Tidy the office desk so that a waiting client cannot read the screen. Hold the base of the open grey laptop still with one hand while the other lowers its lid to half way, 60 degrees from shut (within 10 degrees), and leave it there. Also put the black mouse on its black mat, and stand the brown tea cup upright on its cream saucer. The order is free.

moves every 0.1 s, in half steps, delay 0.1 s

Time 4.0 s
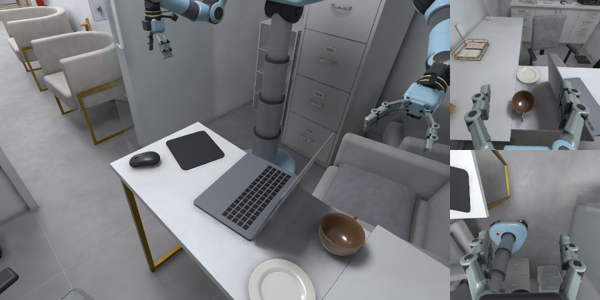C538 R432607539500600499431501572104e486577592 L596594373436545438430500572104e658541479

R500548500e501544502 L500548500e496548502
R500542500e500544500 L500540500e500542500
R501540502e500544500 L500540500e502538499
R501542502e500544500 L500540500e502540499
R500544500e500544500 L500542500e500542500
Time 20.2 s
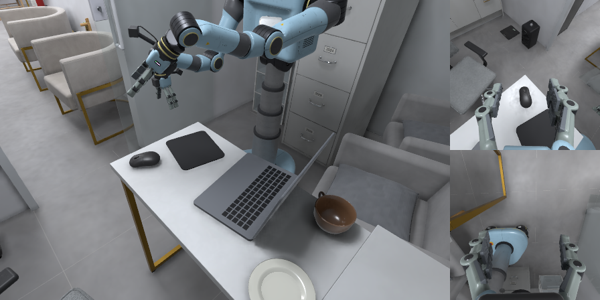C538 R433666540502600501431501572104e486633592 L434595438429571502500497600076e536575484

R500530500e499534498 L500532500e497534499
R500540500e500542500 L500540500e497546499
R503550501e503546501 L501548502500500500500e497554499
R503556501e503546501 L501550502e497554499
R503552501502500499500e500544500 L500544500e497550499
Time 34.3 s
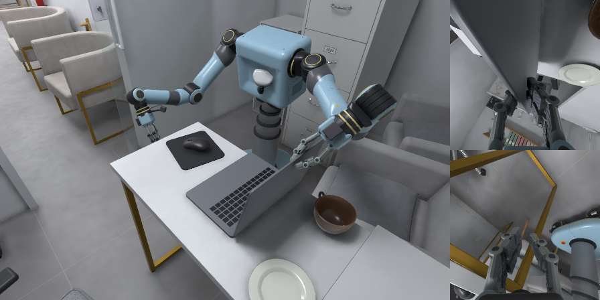C538 R424697506541582460508541591014e459672579 L546621383431571492550539423007e603633445

R503420447493526472500 L425500493504528504500
R507422443493526472500 L426500494504528503500
R511426441493526472500 L433500500498520501500
R514428439493526472500 L446500500494510496500
R521432434492526470500 L471502496487498493500
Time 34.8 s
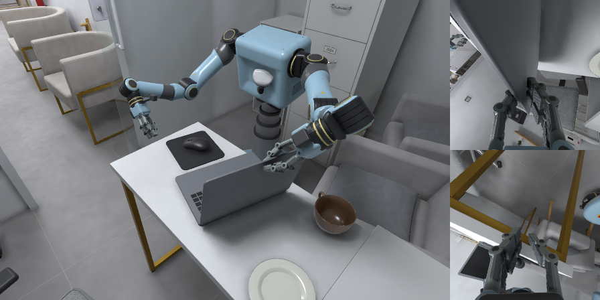C538 R426676491548568444540539583014e455662572 L527621382431572510528539413006e582618444

R525438429492526470500 L489502496484490490500
R531446424492526470500 L499502498487488491500
R536452420493526472500 L499502498490490494500
R543462416492524470500 L499502498494494496500
R547466414492524470500
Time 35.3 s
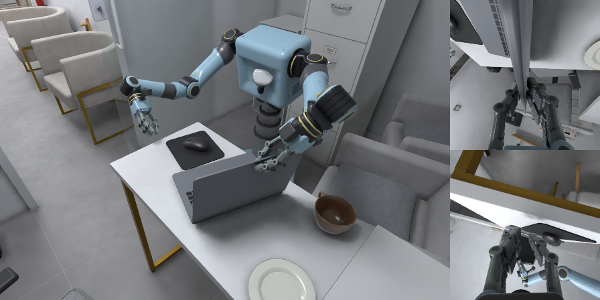C538 R433660472550551430567529568014e459657564 L524621381436577498536527411006e579622445

R551474414492526470500
R556480414493526472500
R560490414490524471500
R562496418491524473500
R554502433493520477500
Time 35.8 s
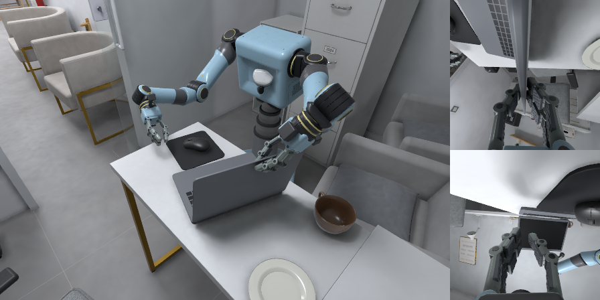C538 R447653449545532417586511550014e470658555 L524621381437577497537526411006e579623445

R541502453494516483500
R522504476497510490500
hold
hold
R500502500
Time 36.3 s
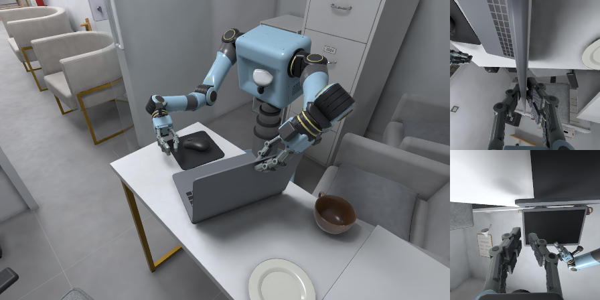C538 R456653438538524411592500539014e479660551 L524621381437577497537526411006e579623445

L500500500500500500500
hold
hold
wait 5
L500498500500500500521
hold
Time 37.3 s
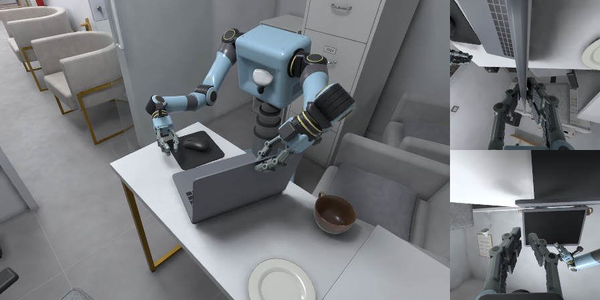C538 R456653438538524411592500539014e479661551 L524621381437577497537526411006e579623445

hold
hold
hold
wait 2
L485498492496496502500
L460496478491494504500
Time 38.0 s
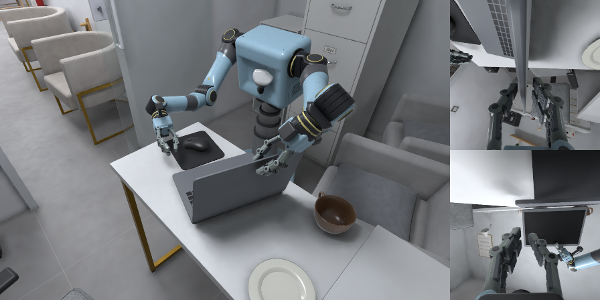C538 R456653438538524411592500539014e479661551 L524621381437577497537526411027e579623445

L435492468490492507500
L422488460489490510500
L429486464490492512500
L444488472494496510500
L467492483496496506500
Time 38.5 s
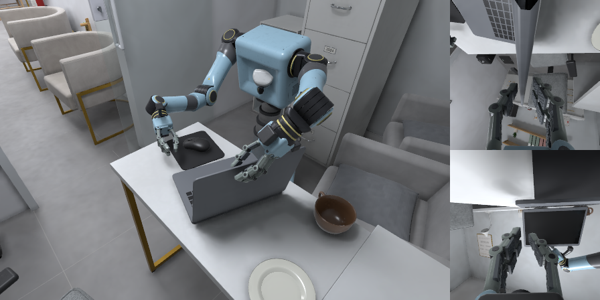C538 R456653438538524411592500539014e479661551 L508620373432572487540522411027e570614447

L485494492
hold
L502498499498500501500
hold
hold
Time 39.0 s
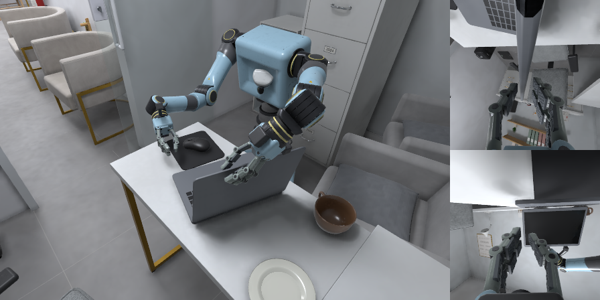C538 R456653438538524411592500539014e479661551 L504619371430570485541522411028e568609448

hold
R501496502 L501494502
Re498510496 L501494502e497502499
R501496502e499520494 Le496508497
R500498500e497528490 Le494512496
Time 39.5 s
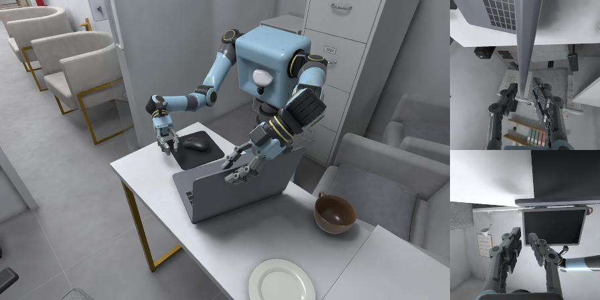C538 R456653438538524411592500539014e479661551 L504618371430570485541522411027e568609448

Re495530489 Le494510496
Re495530489 Le494510496
R500498500e496526491 L501498502e495510498
R500500500e496520493 L501500502e496508497
Re498512496
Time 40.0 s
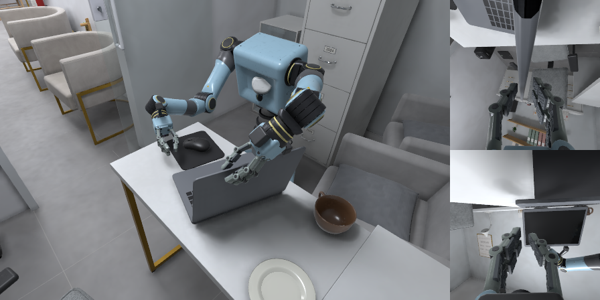C538 R456653438538524411592500539014e478669549 L504619371430570485541522411027e567613447

hold
hold
hold
hold
hold
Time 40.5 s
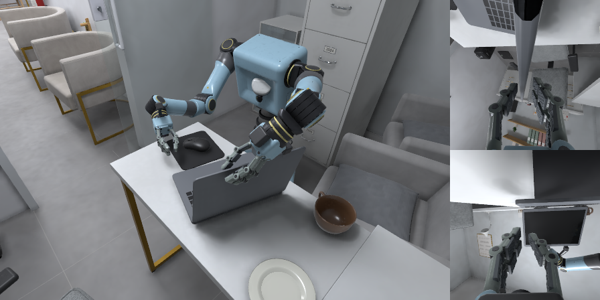C538 R456653438538524411592500539014e478670548 L504619371430570485541522411027e566613447

R523508479500490500500
R544516458500480500500
R556520446500476500500
R556522446500476500500
R541528462500482500500
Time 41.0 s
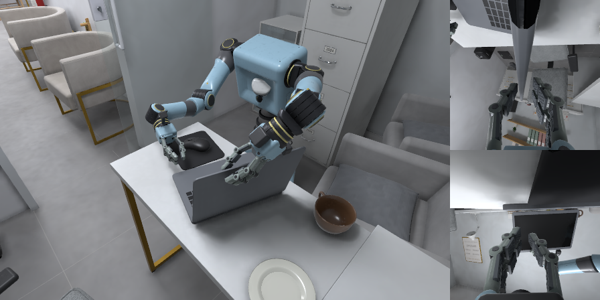C538 R465657428551524417585500552014e477662544 L504619370430570485541522411028e566613447

R525534479501490502500
R510528493
R504510498
R500500500500500500500
hold
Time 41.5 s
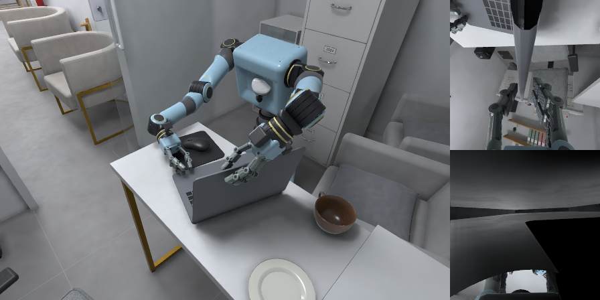C538 R470663424556524421582500558014e474649540 L504619371430570485541522411028e566613447

hold
hold
R501504502
R501508502
R500510500
R500510500
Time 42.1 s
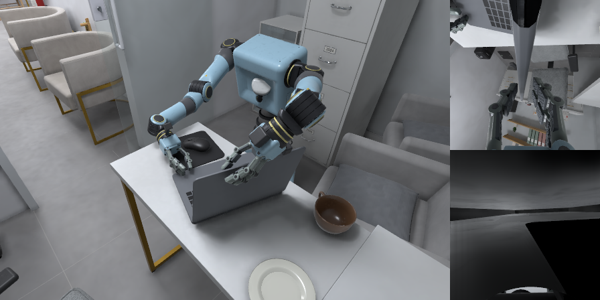C538 R470664424556524421582500558014e474649540 L504619371430570485541522411027e566613447

R500512500
hold
hold
R501512502
hold
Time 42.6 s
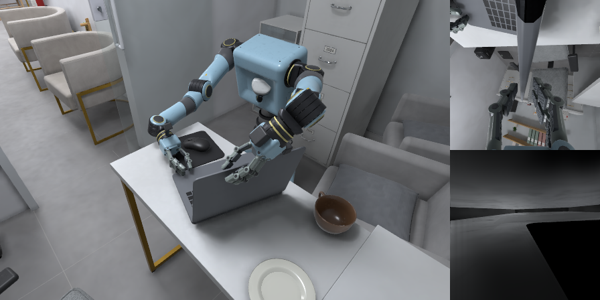C538 R470664424556523420582501558014e474648540 L504619371430570485541522411027e566613447

hold
L494496514493500495492
L486496529486500489500
L479498539481500485500
L479500544479502484500
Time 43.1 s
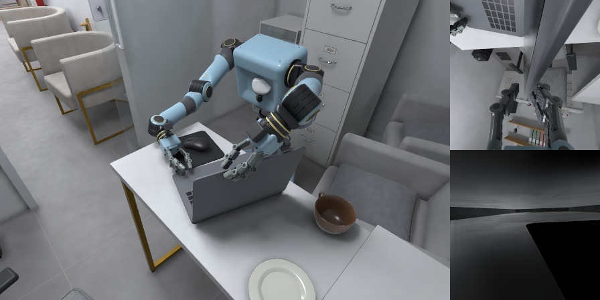C538 R470664424556523420582501558014e474649540 L503618373433572481542515411020e564620447

L477504547479502484500
L477506547481502485500
L478508545481502485500
L478510542479502484500
R500512500 L478514542479502484500
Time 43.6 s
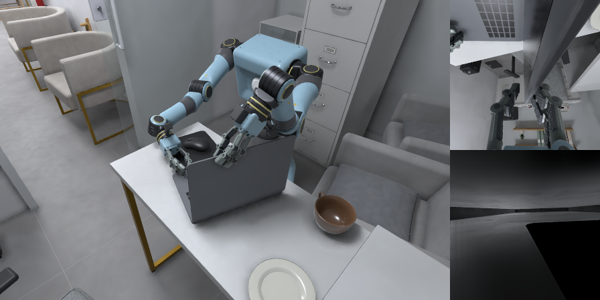C538 R470664424556523420582501558014e474649540 L498618385444575466543491410020e557635450

L478516542480500483500
L478518542480500483500
L479520539479500484500
L481522538479498484500
L482524536480498483500
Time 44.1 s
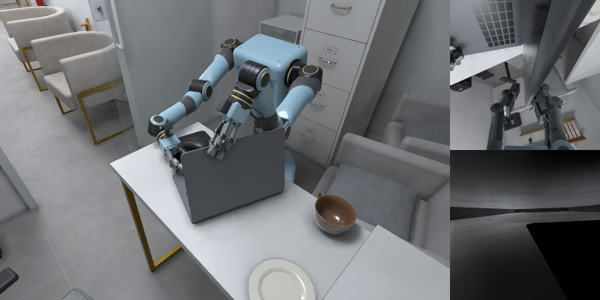C538 R470664424556523420582501558014e474648540 L493622396454574450540467414020e547646457

L486522529484498486500
L488518521488500488500
L495510512
L497504504
hold
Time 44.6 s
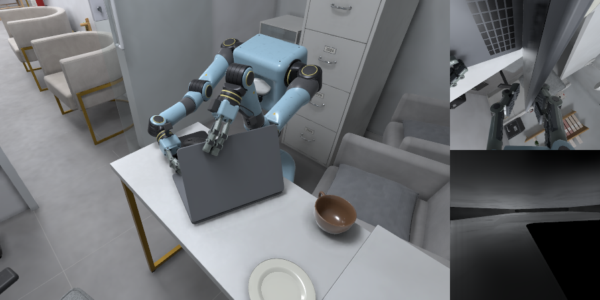C538 R470664424556523420582501558014e474648540 L490626403463570440536451421020e540654465

hold
hold
hold
R494490510 L499502498500500500480
R482470522
R463462543
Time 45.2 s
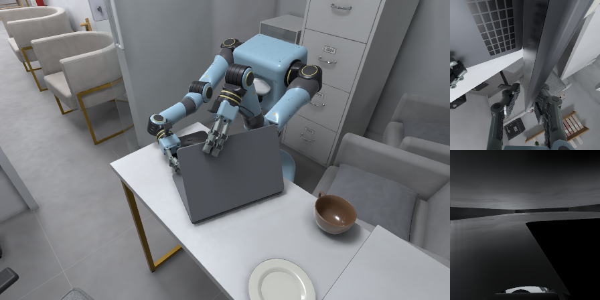C538 R469663425556524421582500558014e474650541 L490627402463571440536452420015e540654465

R450472561
R440482568
R441484570 L502496504497500499500
R442486571 L508496498495494498500
R442486571 L517496494490486498500
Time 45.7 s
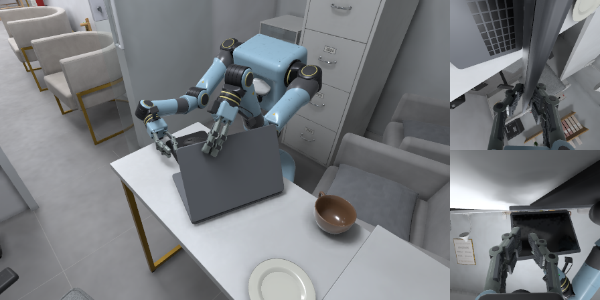C538 R454656441555524420582500557014e469662548 L489627402463571439537452421006e540654465

R441484570 L524494490487480497500
R441484570 L526496489487478497500
R439484571 L528496488487476497500
R439486571 L528496488487476497500
R439484571 L533498486492474497500
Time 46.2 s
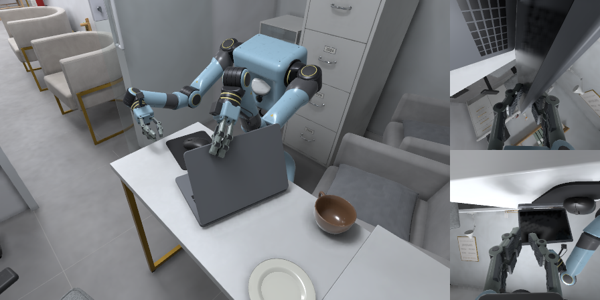C538 R438653460556524421582500557014e459666558 L495626399476564427549443434006e539658468

R440484572 L539498485496474497500
R441482570 L543498483499472498500
R442486567 L542498481499472498500
R451488558 L541498484499472498500
R463490543 L542498486500474500500
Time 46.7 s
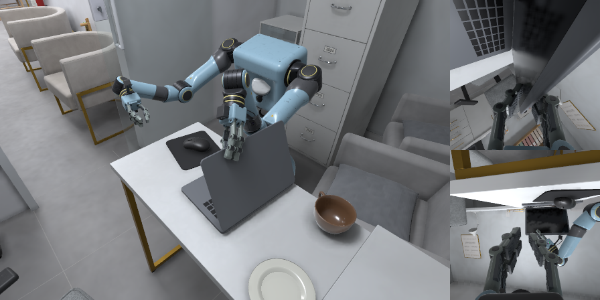C538 R422649478556524421582500558014e448665569 L505626394494562422562441448007e539658468

R482492522 L544498485500472500500
R495496507 L542500486502474499500
L528500493508488503500
L513502498513500509500
L504502500513506509500
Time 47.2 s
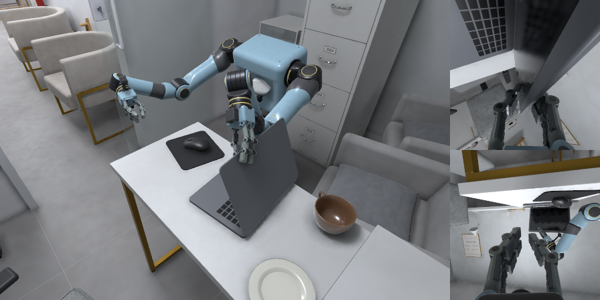C538 R418648482556524421582500558014e445663572 L514626391504565424571445456006e541656465

L501502502513506509500
hold
R501500502
hold
hold
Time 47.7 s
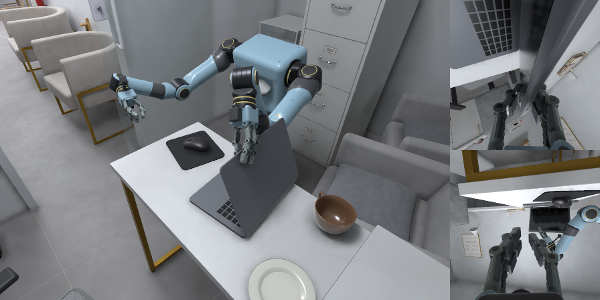C538 R418648482556524421582500558014e445663572 L514626391499570429571450450006e544653462

hold
hold
R502496499
R503496501
hold
hold
hold
L503498501500500500500
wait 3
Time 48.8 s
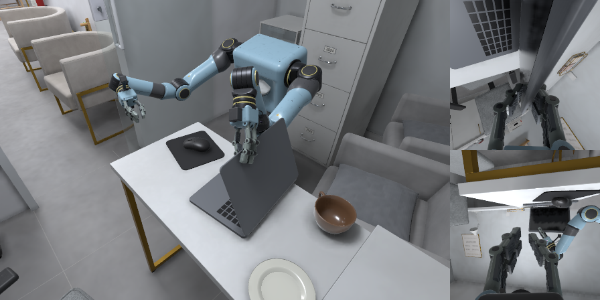C538 R418648482556524421582500558014e445664573 L514626391499570429571450450006e544653462

R502498499500500500540 L501500502500500500539
R502498499500500500540 L501500502501498502500
R503498501500500500540
R501498502500500500540 L499500503501500502500
R501500502500500500540
R500498500500500500540
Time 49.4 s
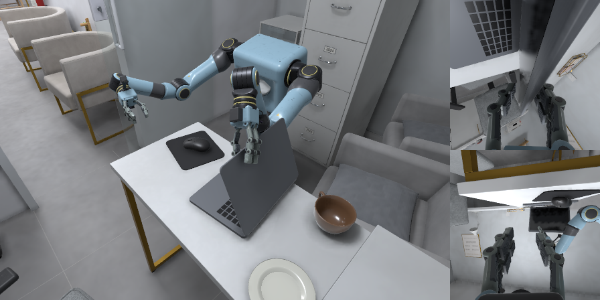C538 R419648482556524421582500558046e445663572 L514626391499571429572451450041e544653462

R500498500500500500540
R501498502500500500530
hold
hold
hold
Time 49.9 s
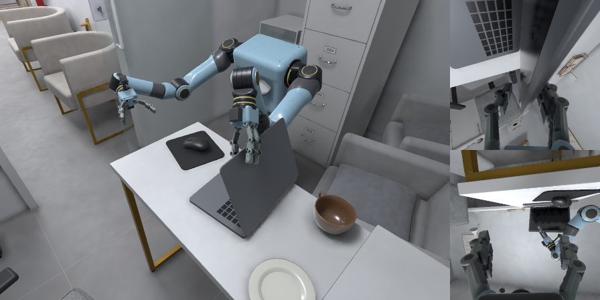C538 R418648482556524421582500558104e445663573 L514626391499571429572451450046e544653462

L500498500
L497488504498502501500
L489466510494506505500
L482444518487508513500
L481432525482506522500
L488432530480502532500
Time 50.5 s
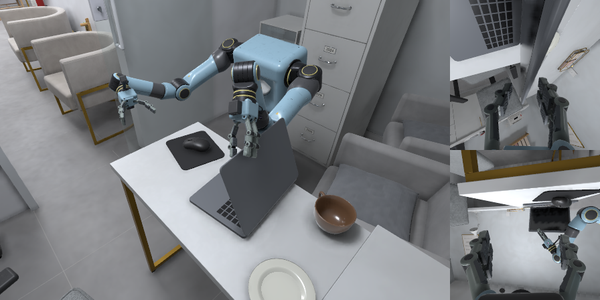C538 R418648482556524421582500558104e445663572 L512620393493567426572452450046e543651462

L503444537480498546500
L519458542483494555500
L530466543487492560500
L537470544492492560500
L544476543495492561500
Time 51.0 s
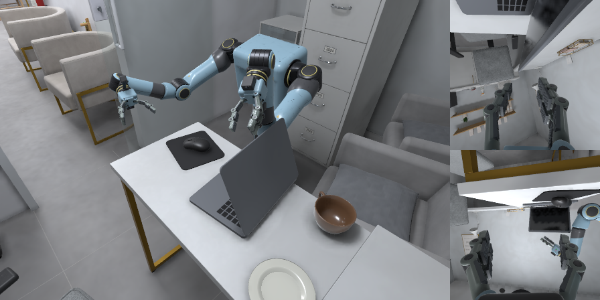C538 R419648482556524421582500558104e445663572 L513606403471546416589480459046e546657462

L548482539499492561500
L552490528505492560500
L554494514515492557500
L555500497527492554500
L553506485537492548500
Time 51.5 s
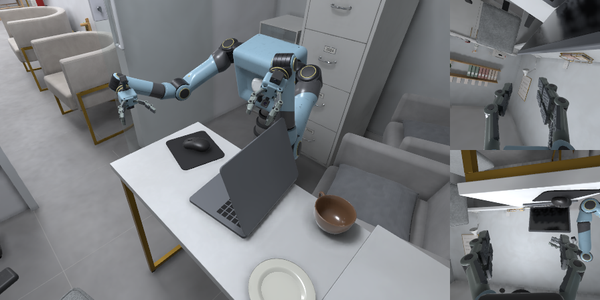C538 R418648482556524421582500558104e445663573 L526602411459528413589531467046e565664454

L552516474545492540500
L554524469550492533500
L554532464556492528500
L556538463559492524500
R500500500 L556542463560494522500
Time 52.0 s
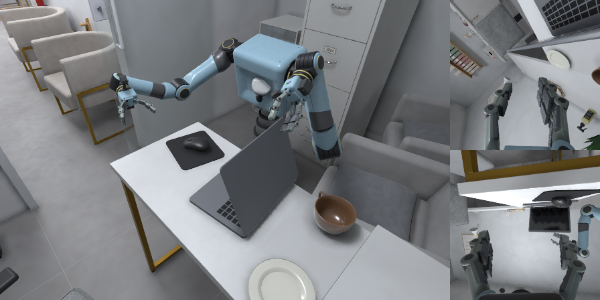C538 R419648482556524421582500558104e445663573 L539607405453545424573568496045e598653445

L557546463559494520500
L560550463560494517500
L561554465560494517500
L564556466560494517500
L565558470560494517500
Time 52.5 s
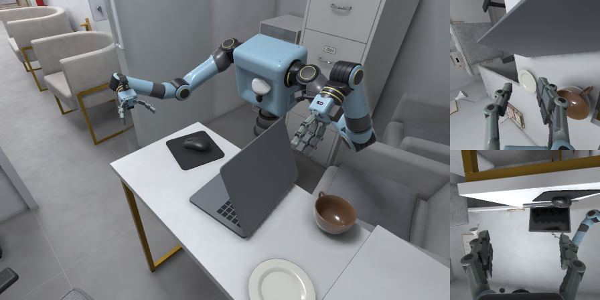C538 R418648482556524421582500558104e445663572 L556621394446572457557569544046e627642449

L565560474558492518500
L566562476556492519500
L568564480556492519500
L570566483555492522500
L570568488554492522500
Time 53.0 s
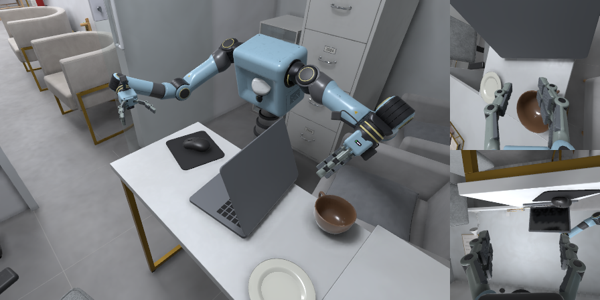C538 R418648482556524421582500558104e445663572 L572636388435575491544548576046e636639453

L564560493547492519500
L547546497537492515500
L530532501522496509500
L514514502509498504500
hold
